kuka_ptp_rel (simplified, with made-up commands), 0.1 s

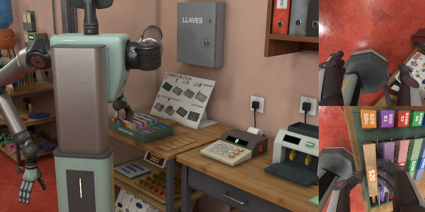R joints 103 -2 -128 102 -62 -3 -129, 470 -28 873, 18 -17 -97, 75 -62 24, 18, tips 0 -20 144, 23 16 146, 0 16 146, -23 16 147. L joints 32 62 -121 98 -4 -32 -88, 134 371 573, 0 0 -100, 97 -25 0, 126, tips 0 76 145, 23 -74 147, 0 -74 147, -23 -74 147. Torso joints 779. Base. Camera -1519 -523 1518, 95 14 -26, 15 -99 0

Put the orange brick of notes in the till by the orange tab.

R: PTP_REL {A1 -0.30, A2 -0.20, A3 -0.13, A4 -0.38, A5 0.10, A6 -0.10, A7 -0.10}
R: GRIP(3.2)
